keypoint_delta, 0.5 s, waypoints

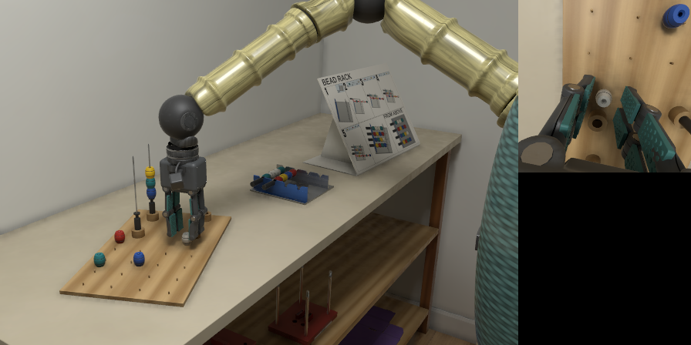R -148 490 1069, 0 100 0, -94 0 34, 36. Base. Camera 541, 0 33 94, 100 -1 0

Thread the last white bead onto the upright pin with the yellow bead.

R500517500499501499499500499 B500500500
